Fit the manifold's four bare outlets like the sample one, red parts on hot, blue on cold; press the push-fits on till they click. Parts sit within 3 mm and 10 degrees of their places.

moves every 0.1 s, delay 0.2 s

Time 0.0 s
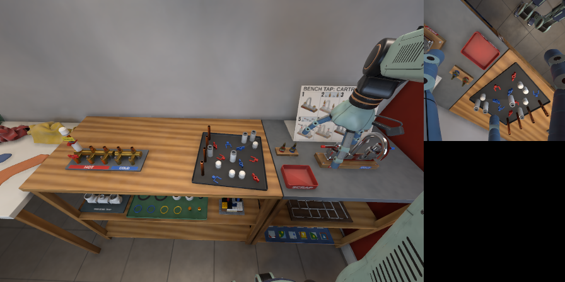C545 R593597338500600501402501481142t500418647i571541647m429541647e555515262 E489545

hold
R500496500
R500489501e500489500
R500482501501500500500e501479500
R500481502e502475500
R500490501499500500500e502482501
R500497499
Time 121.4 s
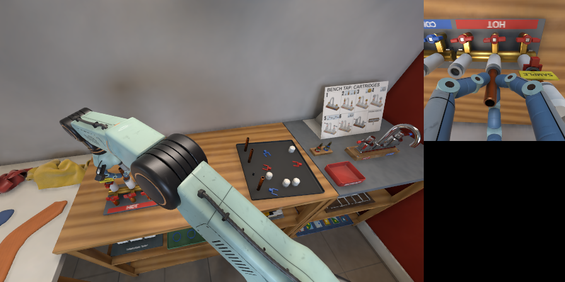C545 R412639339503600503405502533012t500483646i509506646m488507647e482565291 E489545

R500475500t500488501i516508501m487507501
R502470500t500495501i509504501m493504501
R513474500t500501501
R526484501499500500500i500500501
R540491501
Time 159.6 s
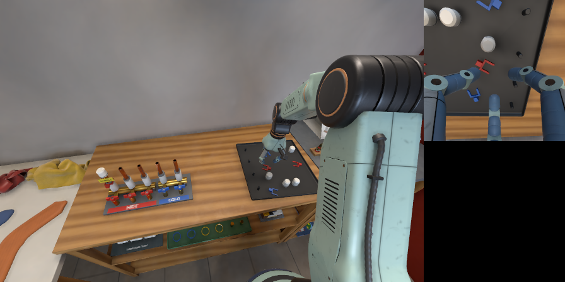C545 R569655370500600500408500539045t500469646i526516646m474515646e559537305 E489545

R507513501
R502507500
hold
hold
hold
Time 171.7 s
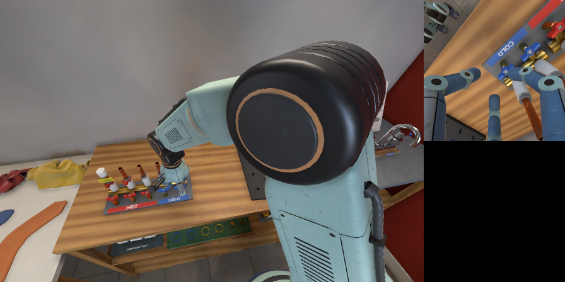C545 R473643330497600504453495588045t500470646i526515647m474515647e522525280 E489545

R551503515500491499500
R551503516500492499500
R552503516500492499500
R551503516500492499500
R550503517500492499500
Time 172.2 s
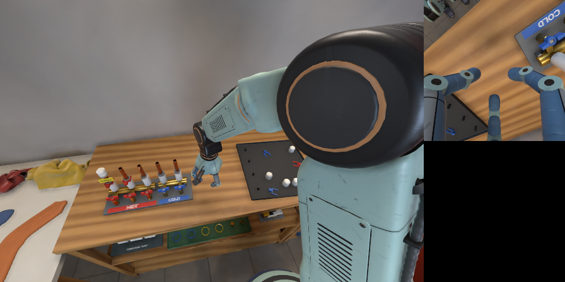C545 R501644339497600503439496579045t500470646i526515647m474515647e534522281 E489545

R550503516500492499500
R551504517500492499500
R551504517500492499500
R550504517500491499500
R551504518500491499500
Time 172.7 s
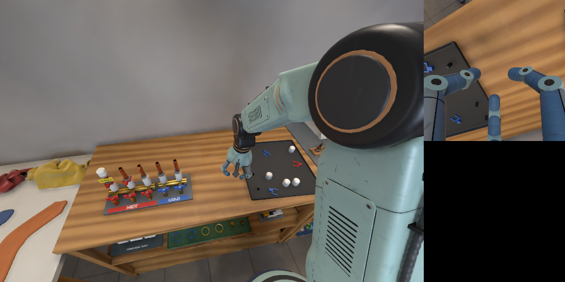C545 R529646348497600502428496569045t500470646i526515647m474515647e543523285 E489545

R551505518500492499500
R549505518500492498500
R551505518500492498500
R551505518500492499500
R550506518500491499500
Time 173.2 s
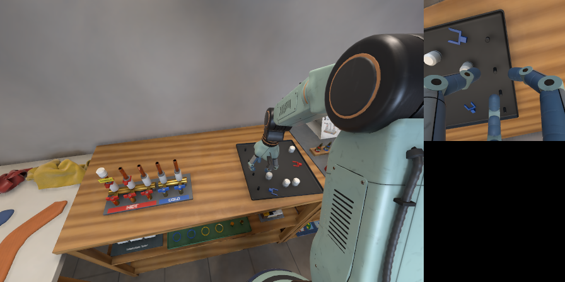C545 R557649357497600501417497556045t500470646i526515647m474515647e553527293 E489545

R550507518500491499500
R550507518500492499500
R550507518501492499500
R550508518501492499500
R550509519500492499500
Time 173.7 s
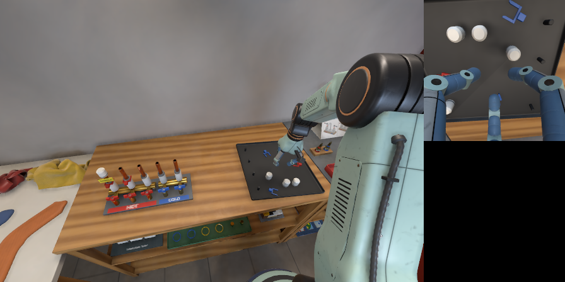C545 R584652367498600500409498542045t500470646i526515647m474515647e565535302 E489545

R548511518500492499500
R547513517501492498500
R542515515501493498500
R533516512500494499500
R520514508500496499500
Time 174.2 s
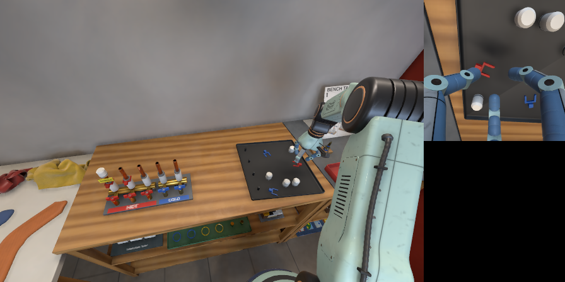C545 R610658376499600500404499528045t500470646i526515647m474515647e579549311 E489545

R509511504501498499500
R503506502
hold
R500500500500500500500
hold
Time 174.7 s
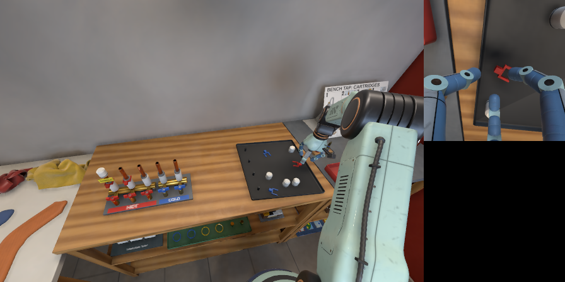C545 R616663379500600500403500524045t500470646i526515647m473515647e583554313 E489545

R498500500
R492501502500499501500
R484503504501498503500
R481507504501498503500
R481510504501499503500
R488514503
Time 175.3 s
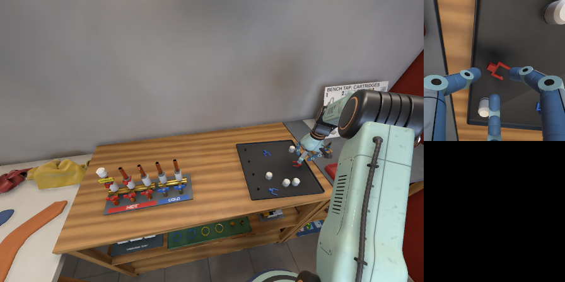C545 R611665380497600501403497522045t500470646i526515647m473515647e581554314 E489545

R494516501
R498513500
R499509500
R498505500
R496502500
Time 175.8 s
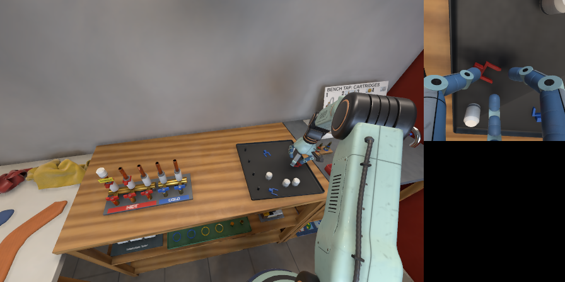C545 R607671381495600501403495522045t500470646i526515647m473515647e580557316 E489545

R493502499
R492502499
R493502499
R494501499
R497497499t500499501
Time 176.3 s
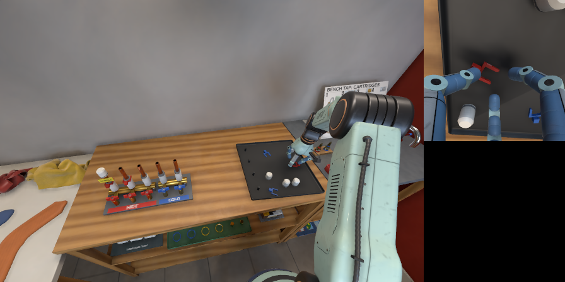C545 R604671380496600501402496522045t500470646i526515647m473515647e579556316 E489545

R500491499
R506484498500500499500
R512482497499500498500t500501500
R516485496499500498500
R517490496499500498500
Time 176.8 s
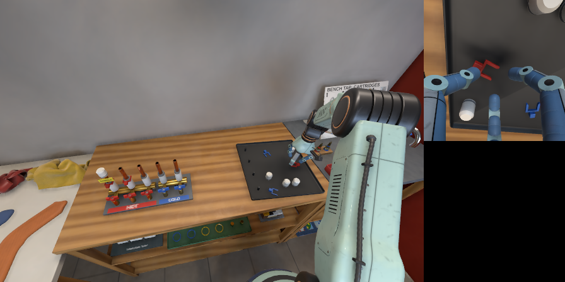C545 R606666379497600501402497522045t500469647i526515647m473515647e578553314 E489545

R514495497499500498500
R509499498
R505500499500500499500
R502500499
hold
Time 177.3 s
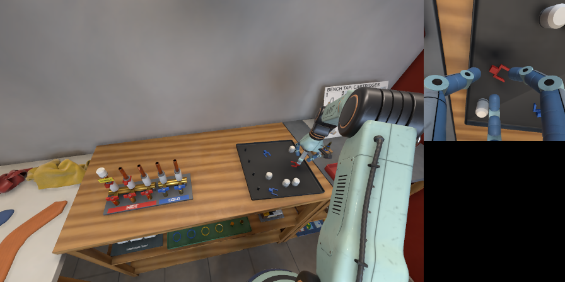C545 R612663378500600500402500522045t500470647i526515647m473515647e580552313 E489545

hold
R502507501t500506500i495497500m504498500
R504514501
R504519501t500506500m504498500
R503522501t500506500i495497500m504497500
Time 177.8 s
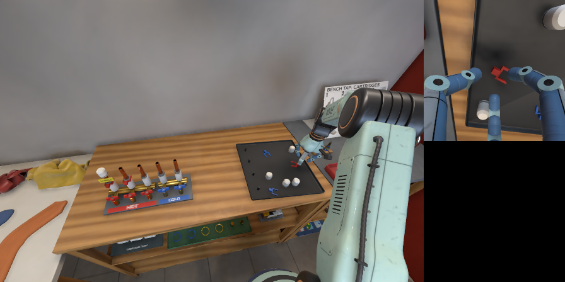C545 R613665378500600500402500522041t500472647i525514647m475515647e581553313 E489545

R501519501t500506500i495497500m504497500
R500513500t500506500i495497500m504498500
R500506500t500506500i495497500m504498500
Rt500506500i495497500m504498500
Rt500506500i495497500m504498500
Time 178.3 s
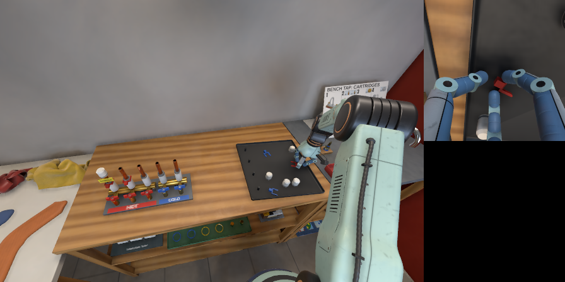C545 R614674378500600500402500522025t500482647i517510647m481511647e583559316 E489545

Rt500506500i495497500m504497500
Rt500506500i495497500m504497500
Rt500506500i495497500m504497500
Rt500506500i499499500m501500500
Rt500503498i495497497m505498498
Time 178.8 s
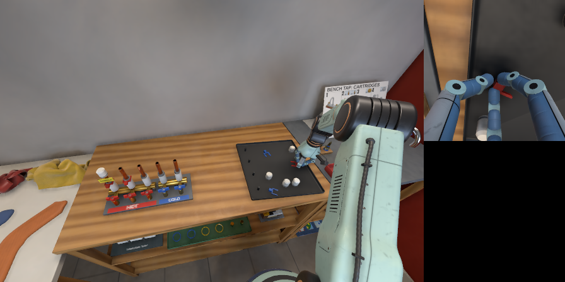C545 R614674378500600500402500522009t500492647i511506648m485507647e583559316 E489545

Rt500506495i489494493m511495494
Rt500509493i484491489m516491490
Ri484492490
Ri485493491m515493492
hold
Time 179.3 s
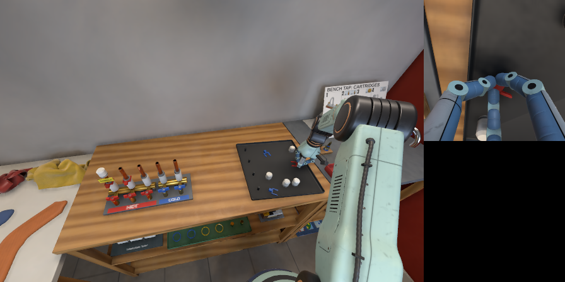C545 R614674378500600500402500522004t500495645i509504646m487506646e583559317 E489545

hold
R498492499500501500500
R495483498500502500500
R482474494500505500500
R468470490500508500500
R458472487500509500500
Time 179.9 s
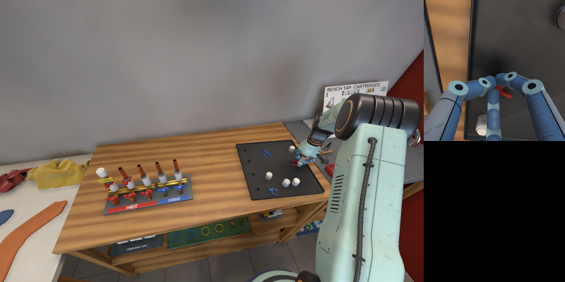C545 R612669377500600500403500524004t500495645i509504646m487506646e580553314 E489545

R452476484500509501500
R449481484499509501500
R450484484499510501500
R449486484500510501500i485494492
R448486483500509501500
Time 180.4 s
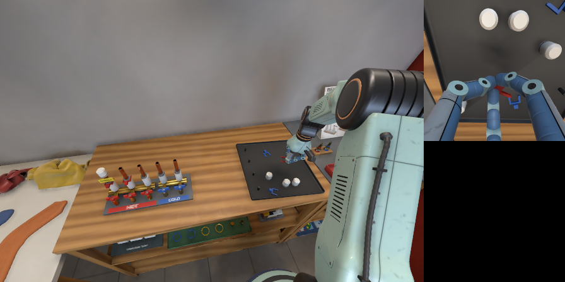C545 R588656370500600501408500540004t500495645i509504646m487506646e565537304 E489545

R447488483499509501500
R448489484499509501500
R447490484500510501500
R446491484500510501500
R447492484500509501500
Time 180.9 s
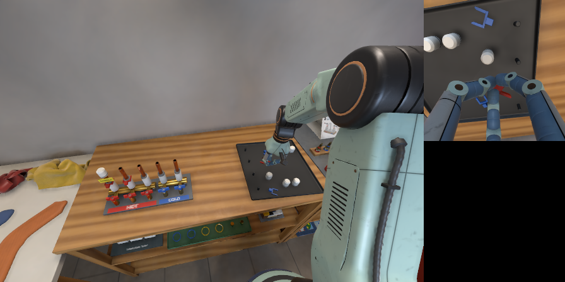C545 R559649360499600501417499556004t500495645i509504646m487506646e552528294 E489545

R448492484500509501500
R447493484500509501500
R447494484500509501500
R446494484500509501500t500507496i484495491m516494491
R447494485500510501500
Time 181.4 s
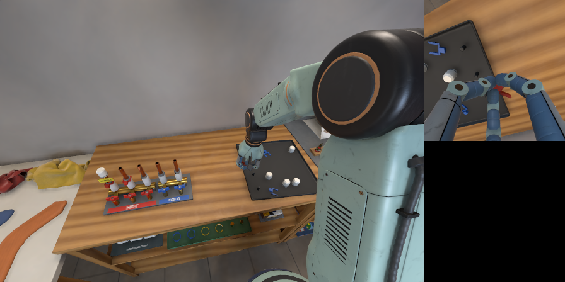C545 R530645351499600502429498570004t500495645i509504646m487506646e542524286 E489545

R446495485500510501500
R445496485500509501500
R445497485500509501500
R447497485500509501500
R447497486500509502500
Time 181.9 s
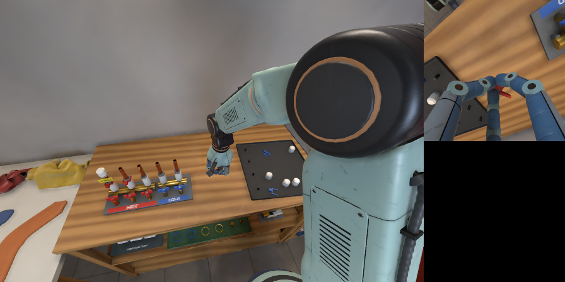C545 R501642343499600503442497582004t500495645i509505646m487506646e532524282 E489545

R445498486500510502500
R445499486500510501500
R445499486501509501500
R445500486501509501500
R445502487500509501500
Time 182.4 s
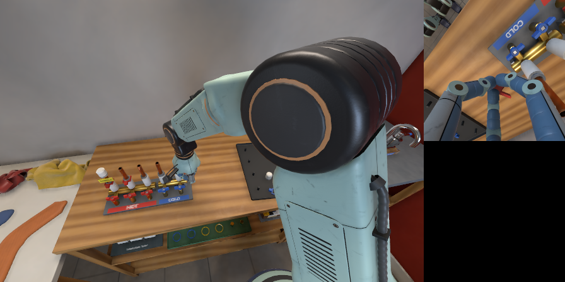C545 R471641335499600504458496591004t500495645i509505646m487506646e519527282 E489545

R445504489500509501500
R447505491500509501500
R451507493501508501500
R459510496501507501500
R474510501500505501500
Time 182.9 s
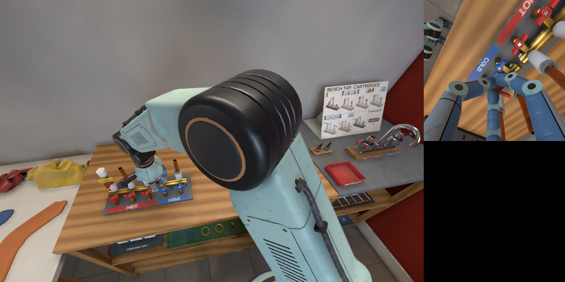C545 R442643328499600505474495596004t500495645i509505646m487506646e502537283 E489545

R488509504500503501500
R496505503
R499502501
hold
hold
